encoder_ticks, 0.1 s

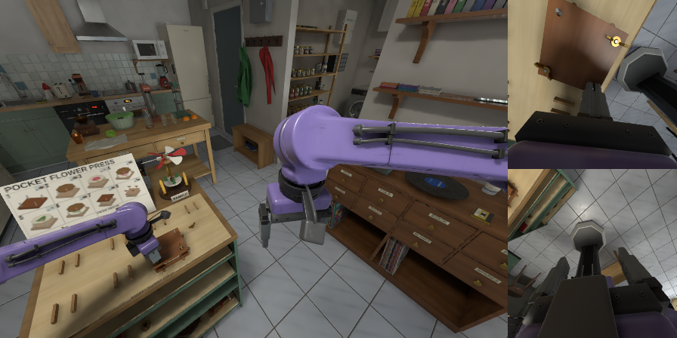R joints 152 41 67 119 -7 -108 102, 340 -114 1227, 0 0 -100, 0 -100 0, 94. L joints 107 55 57 101 -59 -83 -163, 508 282 939, 0 0 -100, -75 -66 0, 2. Torso joints 803. Camera 138 -13 1537, 81 -11 -57, -14 -99 0
3773,2515,2805,3401,1963,824,3205,94,3267,2677,2699,3193,1372,1104,188,2,803

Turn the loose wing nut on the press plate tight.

3773,2514,2805,3400,1964,824,3205,94,3268,2679,2695,3195,1370,1107,203,42,803
